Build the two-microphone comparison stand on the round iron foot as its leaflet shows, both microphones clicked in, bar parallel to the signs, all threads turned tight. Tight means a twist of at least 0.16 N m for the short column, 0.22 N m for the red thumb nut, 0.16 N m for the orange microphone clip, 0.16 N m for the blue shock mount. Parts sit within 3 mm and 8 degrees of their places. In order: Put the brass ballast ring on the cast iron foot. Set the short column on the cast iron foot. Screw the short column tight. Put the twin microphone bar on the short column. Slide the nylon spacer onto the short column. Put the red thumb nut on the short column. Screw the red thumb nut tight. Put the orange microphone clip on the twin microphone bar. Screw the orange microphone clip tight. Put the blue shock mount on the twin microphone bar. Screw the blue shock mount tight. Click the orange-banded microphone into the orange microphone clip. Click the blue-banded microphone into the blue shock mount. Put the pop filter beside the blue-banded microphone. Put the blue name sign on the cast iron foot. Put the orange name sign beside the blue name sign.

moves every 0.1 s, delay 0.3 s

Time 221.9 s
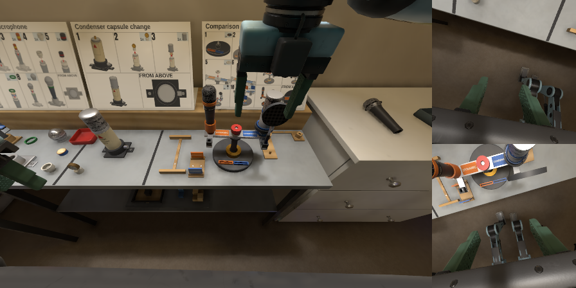C548 R522542306500600499600500494081e592507285 L407566281500600500600500503052e353535231 E501549

B481516500
B489509500
hold
hold
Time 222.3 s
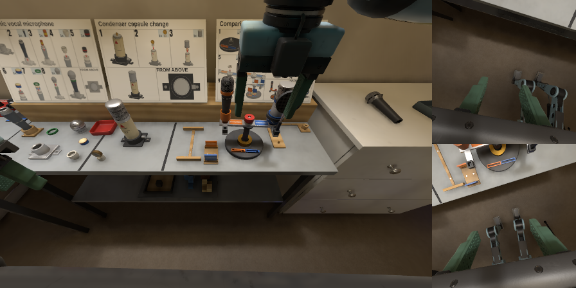C548 R522542306501600499600499494081e592507285 L407566282500600500600500503052e354535231 E501549

hold
hold
hold
hold
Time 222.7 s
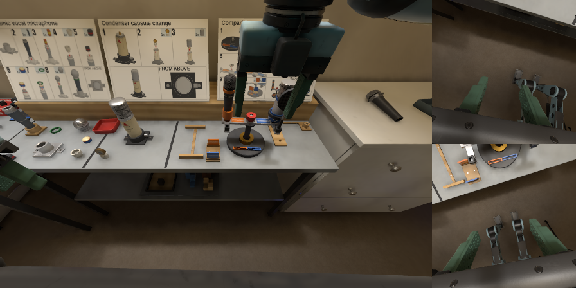C549 R522542306500600499600500494081e592507284 L407566281500600500600500503052e353535231 E501549

hold
R498500502502507500478
R496500504505516500500
R492501507509529502500
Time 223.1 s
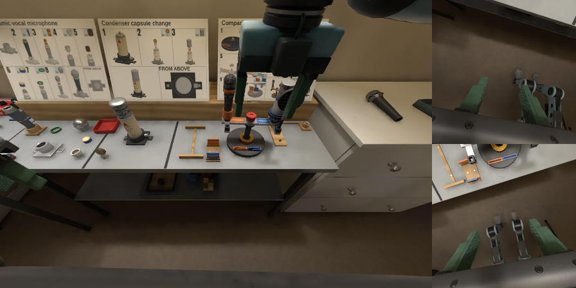C548 R522542306500600499600500494081e592507285 L407566281500600500600500503052e353535231 E501549

R490503510512540504500
R489510512514544506500e497488495
R488520512514546509500e497491496
R488528511513544512500
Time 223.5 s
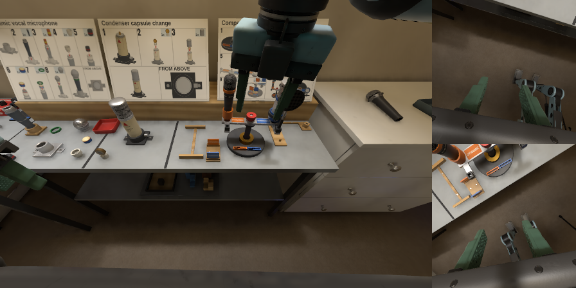C548 R519542309500600509592504462059e591505284 L407566281500600500600500503052e353535231 E501549

R489535511513543513500
R489536511513540515500
R489536511513538517500
R490537510512538519500e490519513
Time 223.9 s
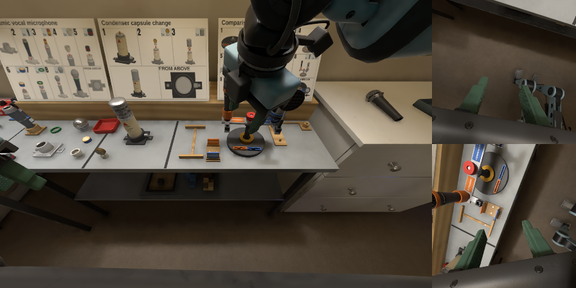C548 R513554315500594533539531413059e589502284 L407566281500600500600500503052e353535231 E501549

R490536510512537521500
R489535510512535522500
R489536510512535524500
R489536510513534526500
